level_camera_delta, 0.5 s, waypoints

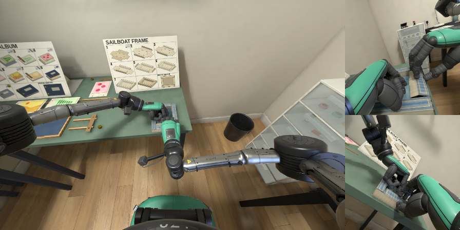R -32 459 301, -8 79 61, -9 -62 78, 11, tips 16 36 123, 21 62 125, 4 62 125, -13 63 121, -27 64 110. L -40 480 356, 47 84 -27, -86 36 -35, 0, tips 21 -44 80, 16 -52 126, 6 -44 74, -10 -40 66, -22 -39 60. Base. Head 1 41. Camera 491, 0 77 64, 100 0 0

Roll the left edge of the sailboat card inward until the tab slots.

R502504498496504500489t502513496i500500500m500498500l500500500 L501515500498501502500t500501501i500500499m500500500r500500500l500500499 E500500
